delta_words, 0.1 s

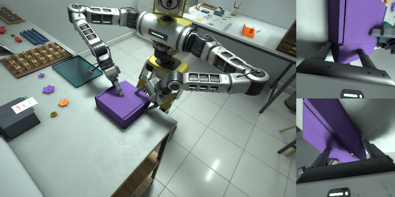R -94 567 583, 43 82 -37, -31 52 80, 106. L 23 568 526, -57 80 19, -54 -54 65, 86. Base. Camera 618, 6 72 69, 100 -9 0

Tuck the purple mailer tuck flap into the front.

R down 5 away 1 tipaway 1 close 1 L left 1 down 2 near 1 close 1 B500500500
